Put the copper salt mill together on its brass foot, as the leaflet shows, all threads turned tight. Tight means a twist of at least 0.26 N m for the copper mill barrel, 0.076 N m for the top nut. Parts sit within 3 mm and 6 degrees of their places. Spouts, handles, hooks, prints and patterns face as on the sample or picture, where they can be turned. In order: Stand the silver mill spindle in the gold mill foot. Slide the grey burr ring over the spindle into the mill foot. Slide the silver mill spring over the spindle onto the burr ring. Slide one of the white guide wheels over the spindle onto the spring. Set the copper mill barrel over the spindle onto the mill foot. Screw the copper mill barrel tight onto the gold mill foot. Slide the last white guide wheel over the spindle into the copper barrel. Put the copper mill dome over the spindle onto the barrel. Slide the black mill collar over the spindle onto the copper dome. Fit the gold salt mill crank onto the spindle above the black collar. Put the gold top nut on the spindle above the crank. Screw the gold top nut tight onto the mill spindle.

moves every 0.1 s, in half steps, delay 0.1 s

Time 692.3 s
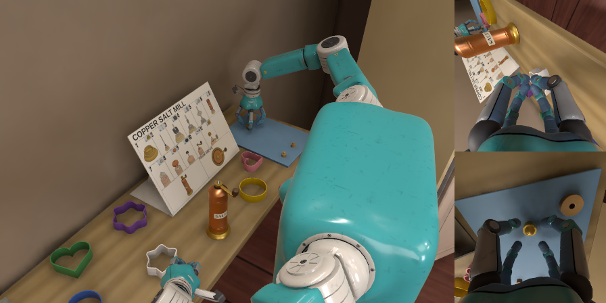C538 R525712566500600500600500498044t500472623i530500623m500529623r471500623e586628540 L479698389501558581552569450006t500510623i510500624m500490623r491500623e476632282

R501514498t500505500i496500500m500495500r505500500
Rt500505500i496500500m500495500r505500500
Rt500505500i496500500m500495500r505500500
Rt500505500i496500500m500495500r505500500
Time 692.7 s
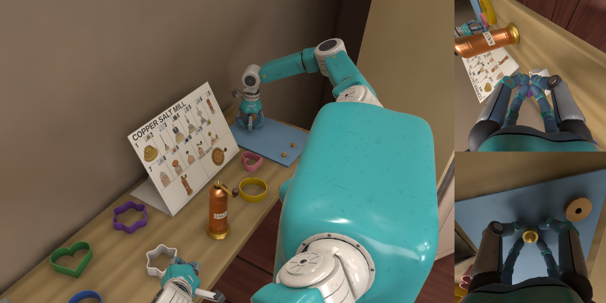C538 R525715566500600500600500498033t500477623i526500623m500524623r476500623e586630540 L479698389501558581552569450006t500510623i510500624m500490623r491500623e476632282

Rt500505500i496500500m500495500r505500500
Rt500505500i496500500m500495500r505500500
Rt500505500i496500500m500495500r505500500
Rt500500499i496500500m500499500r506500500
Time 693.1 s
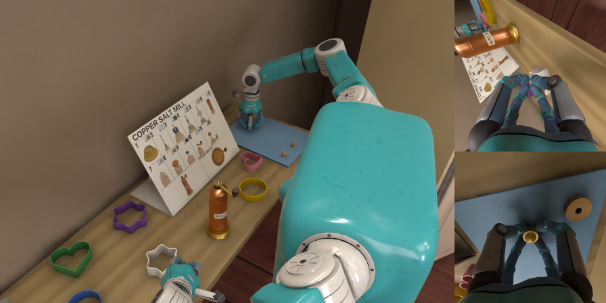C538 R525715566500600501600500498023t500483623i521500623m500520623r481500624e586629540 L479698389501558581552569450006t500510623i510500624m500490623r491500623e476632282

R500498500t500499499i496500500r501500499
Ri496500500m500500499r500500499
Rt500503499i497500499m500494498r506500498
Rt500507497i492500496m500488495r512500495
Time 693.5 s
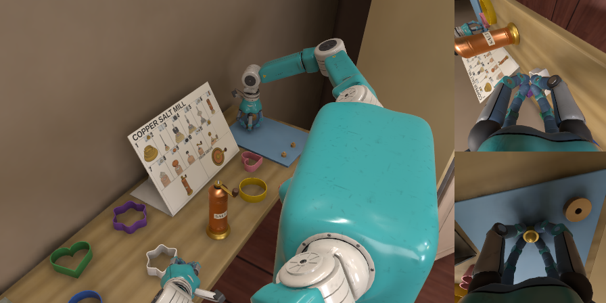C538 R525715566500600501600500498024t500482623i518500623m500520623r482500623e586630540 L479698389501558581552569450006t500510623i510500624m500490623r491500623e476632282

Rt500509497i489500495m500486494r515500494
Ri489500495
Ri489500495
R503494500 L502496501500500503500
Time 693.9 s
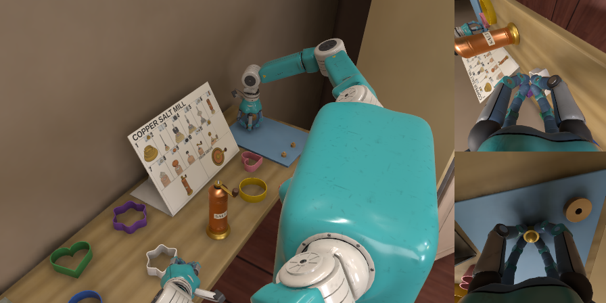C538 R525715566500600501600500498020t500484623i518500623m500518623r484500623e585630540 L479698389501558581552569450006t500510623i510500624m500490623r491500623e476632282

R503482500 L505494504504504515500
R501464498500496500500 L510490507510508530500
R502438487500484500500 L513482512516514546500
R503418472500470500500 L515478516521518560500
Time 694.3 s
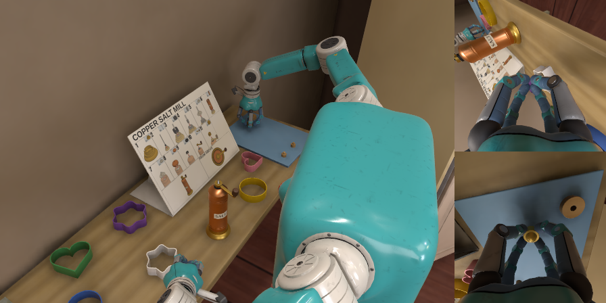C538 R525708565500600500600500503020t500484623i518500623m500518623r484500623e588626540 L480696391495552585533581452006t500510623i510500624m500490623r491500623e479639279

R507406450500454500500 L516476519523520567500
R507404426500442500500t500509496i487500494m501485493r515500493 L517476520522520568500
R506412410500436500500t500510495i485500492m501483492r517500491 L516476519522520568500
R504424404498432499500i484500492m501482491 L515478521522520568500
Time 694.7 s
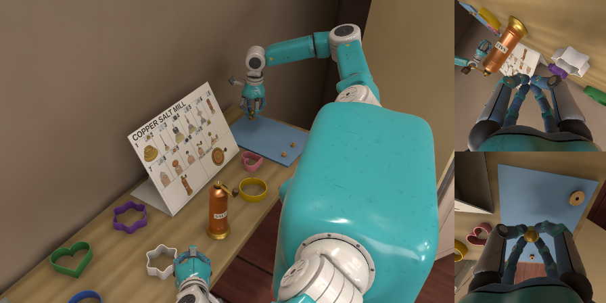C538 R526690553500600501593500537020t500485623i518500623m500518623r485500623e594617539 L483692395487535593489592463006t500510623i510500624m500490623r491500623e485650276

R501438401498428499500m501482491 L515478521522520568500
R498448402500428500500m501482492 L515478521523520569500
R495454402500428500500m501482492 L516478519523520569500
R493458405498428499500m502483492 L516478519522520568500
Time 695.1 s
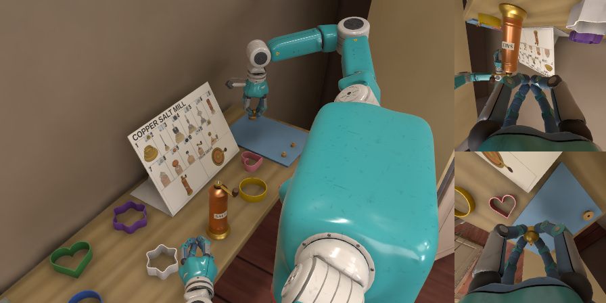C538 R526676529500600501555500583020t500485623i518500622m500518623r485500623e597611538 L487686400491510599434574487006t500510623i510500624m500490623r491500623e497669276

R490462406498428499500m502482491 L515478521522520568500
R489466407500430500500i485501493m502482491 L513478522522520568500e561580535
R486470408500428500500m502482491r517501491 L515478521522520568500e551574545
R484472407500428500500i485501493m502482491r517501491e438508504 L515476521520520567500e535560550
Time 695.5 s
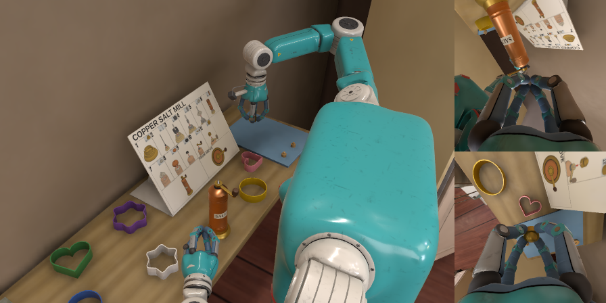C538 R523670511500600501511499599020t500485623i518500623m500518623r485500623e592612539 L490682404504494600408538506006t500510623i510500624m500490623r491500623e507682280

R482474407498428499500i485501493m502482491r517501491e426508500 L513476522520520567500e514546552
R480474406500430500500i485501493m502482491r517501491 L513476522522520568500
R477476403500430500500i485501493m502482491r517501491 L513476522522522568500
R475478402500428500500i485501493m502482491r517501491 L515474523522522568500
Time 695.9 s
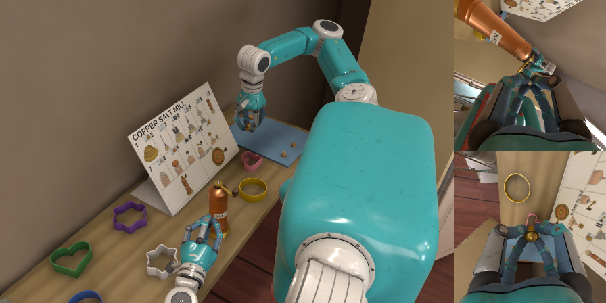C538 R518664488500600501452499588020t500485623i518500623m500518623r485500623e571615538 L494677409528485595405479525006t500510623i510500624m500490623r491500623e509694294

R470482399498428499500i485501493m503482491r517501491 L515476523522520568500
R467482396498428499500i485501493m503482491r517501491 L515480523521520565500
R462484393500430500500i485501493m503482491r517501491e377504437 L515482523516516552500
R457486386500432500500i485501493m503482491r517501491e382500428 L517484525512510538500
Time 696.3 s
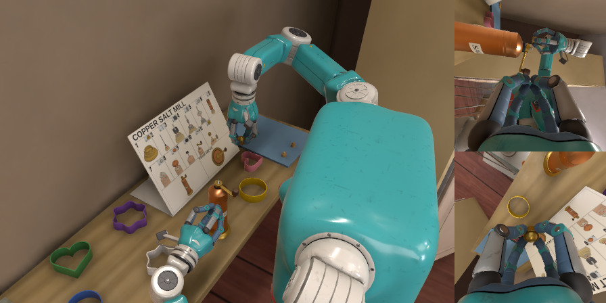C538 R512661469500600500417500556020t500485623i518500623m500518623r485500623e551617532 L496673414546488588427439530006t500510623i510500624m500490623r491500623e504695302

R453490386500436500500i485501493m503482491r517501491 L520486527506506519500
R452496390500442500500i485501493m503482491r517501491 L518490526501502506500
R456504408500456500500t501507496i489501495m503487493r512501494 L515492521
R465512432499470502500i489501495m503487493r511501494 L511494513
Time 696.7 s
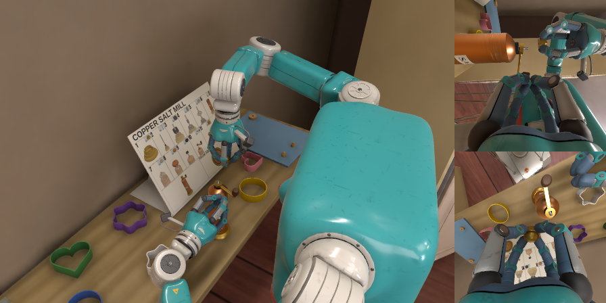C538 R500660443501600501400501510020t500485623i518500623m500518623r485500623e523618510 L500671420551491586436429531006t500510623i510500624m500490623r491500623e499694309

R480518463499484502500t501508496i488501494m503485492r513501493 L505496506
R494520488t501507497i489501495m503487494r512501494 L503496502
R500516497i489501495m503487494r512501495
R501510498i489501495m503487494r511501495 L503498500
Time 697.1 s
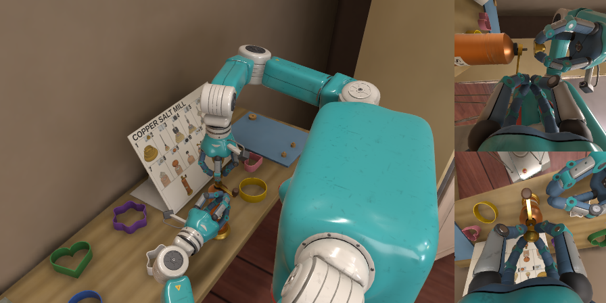C538 R497664438500600501400500503020t500484623i518500623m500518623r484500623e520620506 L501671421551492586436429531006t500510623i510500624m500490623r491500623e498694310

Ri489501495m503487494r512501494
R502500501500498500500i489501495m503487494r512501494
Ri489501495m503487494r512501494
Ri489501495m503487494r511501494
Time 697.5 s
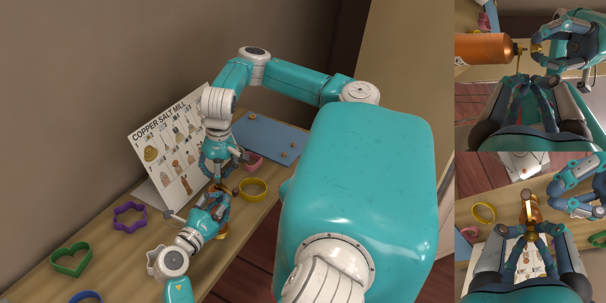C538 R497666438500600500400500502020t500484623i518500623m500518623r484500623e520622506 L501671421551492586436429531006t500510623i510500624m500490623r491500623e498694310

Ri489501495m503487494r511501494
Ri489501495m503487494r511501495
Rt501507496i489501495m503487494r511501495
Rt501507496i489501495m503487494r511501495
